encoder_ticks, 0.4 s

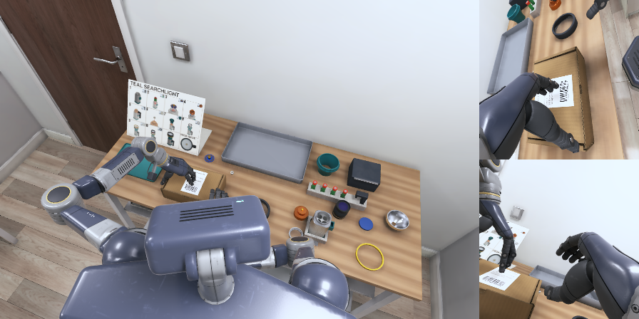R joints -5 38 -99 99 -57 -101 102, 404 116 171, 82 23 -53, 57 -13 81, 60, tips 15 9 124, 21 84 125, 4 84 125, -12 85 122, -28 87 110. L joints 61 86 -97 81 111 -66 -59, 491 282 117, -4 15 -99, -29 94 16, 96, tips 15 12 123, 21 -105 125, 4 -106 125, -13 -107 122, -28 -104 102. Torso joints 577. Base. Camera -106 -59 1123, 60 9 -80, 17 -99 1
1996,2481,921,3169,1402,901,3203,60,15,9,124,21,84,125,4,84,125,-12,85,122,-28,87,110,2745,3030,941,2971,3315,1295,1371,96,15,12,123,21,-105,125,4,-106,125,-13,-107,122,-28,-104,102,577,0,0,2048

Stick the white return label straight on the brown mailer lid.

2053,2437,915,3199,1355,939,3176,60,15,10,124,21,84,125,4,84,125,-12,85,122,-28,87,110,2785,3004,911,3013,3289,1324,1369,96,15,11,123,21,-105,125,4,-106,125,-13,-107,121,-28,-104,102,578,0,0,2048
